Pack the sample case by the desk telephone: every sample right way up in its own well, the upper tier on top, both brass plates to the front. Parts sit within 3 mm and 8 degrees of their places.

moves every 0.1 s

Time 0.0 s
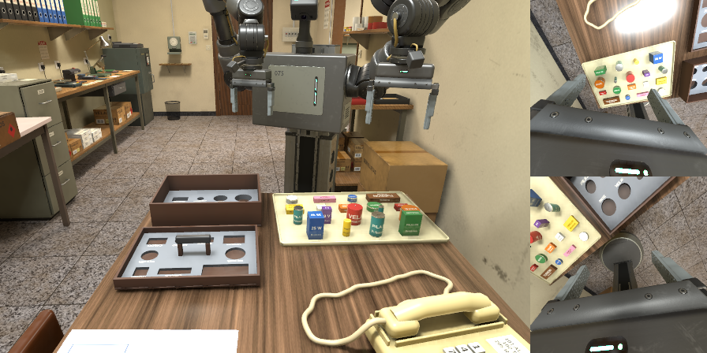C521 R491552517500600500408500540110e456450565 L575542439500600500408500540110e613469489

hold
R500499500 L500498500
R500495500e500495500 L500495500e500495500
R500490500e500490500 L500490500e500490500
R500484500e500484499 L500485501e500484500
R500480501e500480500 L500480501e500481500
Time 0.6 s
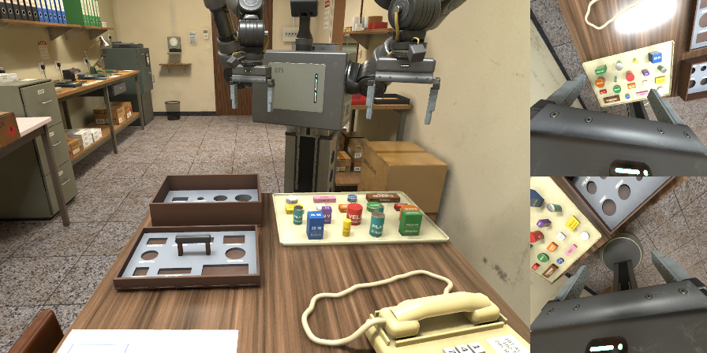C521 R491548517500600500408500540110e456446565 L575538439500600500408500540110e613466489

R500476501e500477501 L500475500e499477500
R500473501e500476503 L500472500e498475501
R500473500e500477503 L500473500e498476501
R500476500e500478501 L500476501e499478501
R500480500e500479499 L500480500e500479499
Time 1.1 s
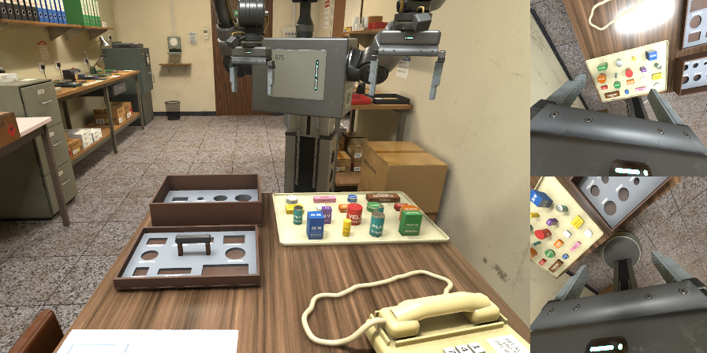C521 R491535517500600500408500540110e456435566 L575525439500600500408500540110e613454489

R500480500e500478499 L500480500e500478499
R500479500e500478500 L500479500e500478500
R500476500e500478501 L500477500e500478500
R500478501e500479500 L500478501e500479500
R500479500e500479500 L499479501e500479500
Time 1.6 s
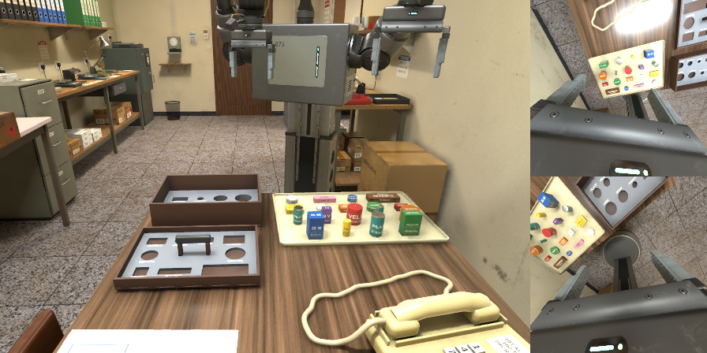C521 R492524517500600500408500540110e456423566 L575514439500600500408500540110e613442489

R500481500e500479499 L500480500e500479500
R500479500e500478500 L500479500e500478500
R500477500e500477501 L500477500e500478500
R500478500e500478500 L500478500e500479500
R499478500e499478500 L500478500e500479500
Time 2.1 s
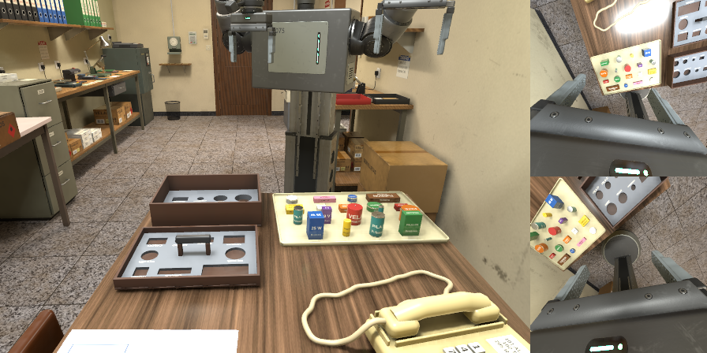C521 R492513517500600500408500540110e456412566 L575503439500600500408500540110e612431489

R499478501e499478500 L500478500e500478500
R500478500e500478500 L500478500e500478500
R500480500e500479499 L500480501e500479500
R500479500e500479499 L500479501e500479500
R500478500e500478500 L500478500e500478500
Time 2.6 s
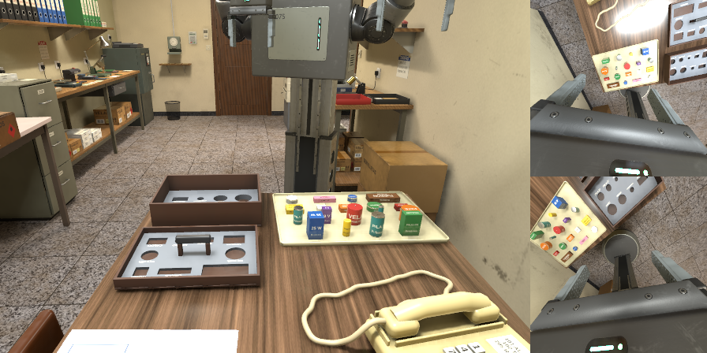C521 R491502517500600500408500540110e456401566 L575492439500600500408500540110e613420489

R500479501e500478500 L500478500e500479500
R500479501e500478500 L500479500e500479500
R500480500e500479499 L500481500e501480499
R500484500e500480496 L500484500e502481498
R500490500e500486496 L500489500e502487498
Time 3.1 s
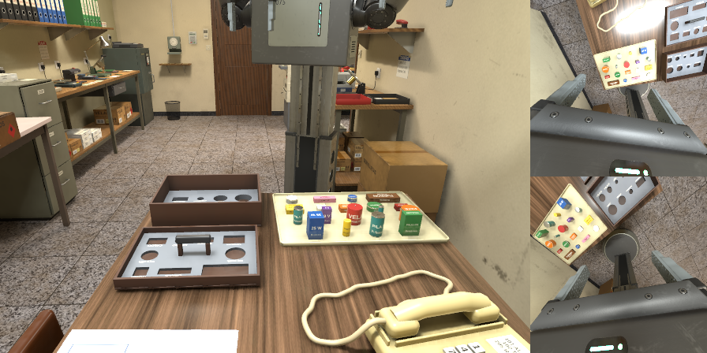C521 R491492517500600500408500540110e456391565 L575483439500600500408500540110e613410489

R500496500 Le501494499
hold
hold
hold
hold
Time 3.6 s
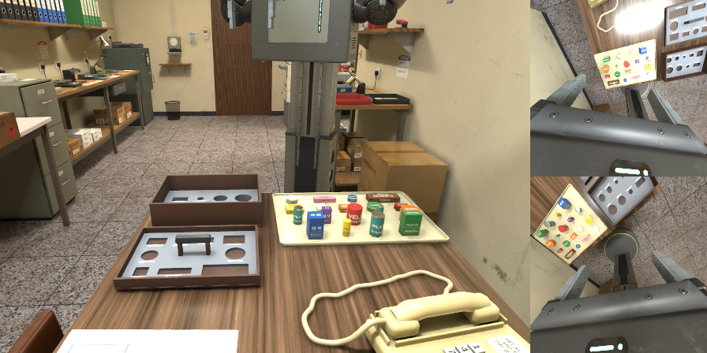C521 R491491517500600500408500540110e456389564 L575481439500600500408500540110e613408489

B497500500
B486500500
L500499501 B471500500
B460500500
B460500500
